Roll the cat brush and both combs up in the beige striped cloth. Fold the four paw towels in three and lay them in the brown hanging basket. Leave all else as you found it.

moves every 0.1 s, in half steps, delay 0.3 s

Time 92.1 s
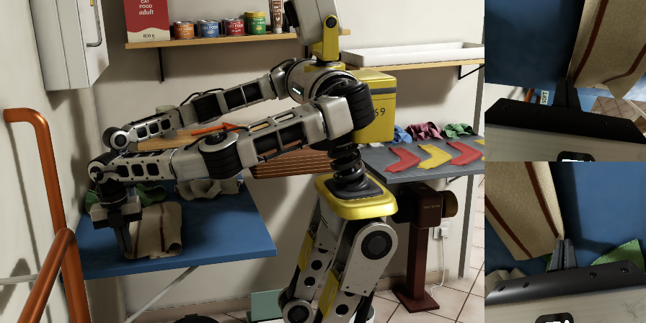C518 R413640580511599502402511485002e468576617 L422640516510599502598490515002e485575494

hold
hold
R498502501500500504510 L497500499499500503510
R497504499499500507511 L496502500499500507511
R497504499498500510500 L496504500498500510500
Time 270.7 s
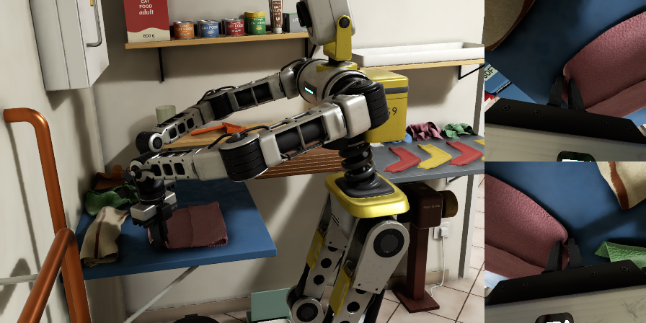C518 R434644576508599494421510560012e476577633 L441644530506600508561490579006e496574486

L503502501500500500490
R500504500
hold
R500502500498498501500 L500502500501500502500
R503492501491494510500 L502492499503504512500
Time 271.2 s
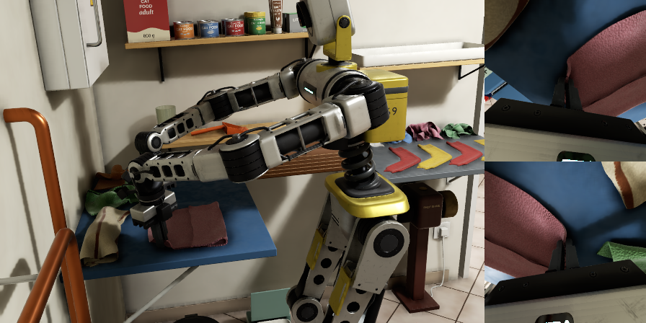C518 R435644576510599492421513560005e477577633 L442644531508599511560487579004e497574486

R505482502485490520500 L504482500508506523500
R507474501481488526500 L506474499511508530500
R509472500481486526500 L509472500513510529500e531488441
R512474501480482520500 L510472502515516524500
R512474503477478512500 L512474503517522519500
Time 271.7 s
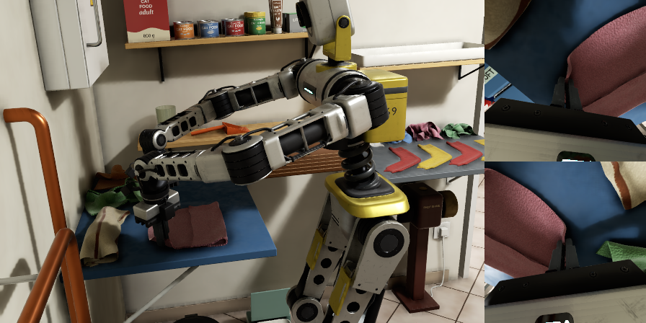C518 R436643576503599487418510556005e478577639 L442643531499599513563490577004e499574480

R514476502475474509500 L516476502521526517500
R516476502475474509500 L516476502521526517500
R518474501475474509500 L516474502520526515500
R519476503477474508500 L517476503519528513500
R521482504484472507500 L521482504514530511500
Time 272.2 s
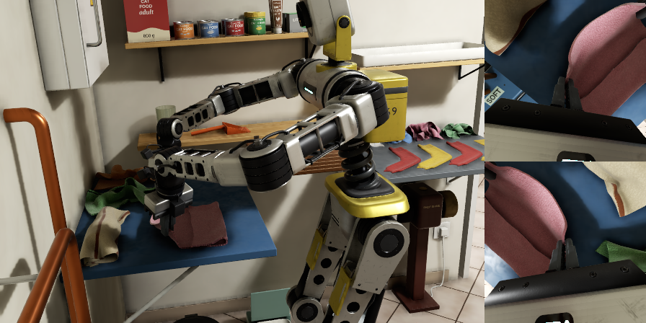C518 R439635576491594466408506539004e483577655 L446635531482594530576494565004e508573466

R523486503489468505500 L524486505510532509500
R525488502491466504500 L527488506508534508500
R526488504491468504500 L526490504507534506500
R528490505491468504500e507496512 L526488504507534506500
R528490505492468506500 L528490503506534508500
